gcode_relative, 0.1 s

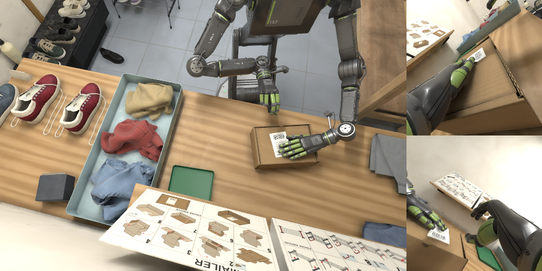R 473 -78 193, 83 2 -56, 56 1 83, 44, tips 15 17 124, 24 77 125, 7 76 125, -10 41 66, -21 39 59. L 598 51 43, 8 -35 -94, -17 92 -35, 29, tips 55 -103 76, 26 -141 99, 3 -152 104, -19 -142 100, -39 -121 88. Base. Camera 897 -375 1078, -34 0 -94, 4 100 -1

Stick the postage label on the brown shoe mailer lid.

T1 G91 G1 X-0.1 Y0.4 Z0.1 A0.0 B0.0 C0.0 S44.8
T2 G91 G1 X-3.9 Y0.3 Z8.6 A0.0 B0.0 C0.0 S20.3
